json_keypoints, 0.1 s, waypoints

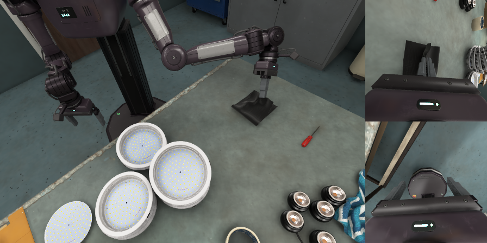R 396 -15 774, 0 0 -100, 0 -100 0, 110. L 310 687 817, 65 -10 -76, 57 -59 57, 2. Camera 877 455 1402, -60 -10 -79, -5 99 -9
{"right": {"points": [396.0, -15.0, 894.4, 395.7, 49.8, 774.3, 395.8, -80.2, 774.5]}, "left": {"points": [232.1, 698.9, 907.8, 316.1, 680.2, 823.4, 303.5, 693.2, 810.9]}}

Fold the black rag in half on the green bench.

{"right": {"points": [395.6, -14.9, 893.7, 395.4, 50.0, 773.6, 395.5, -80.0, 773.7]}, "left": {"points": [218.8, 710.3, 885.3, 305.4, 688.5, 804.2, 291.6, 702.8, 789.4]}}
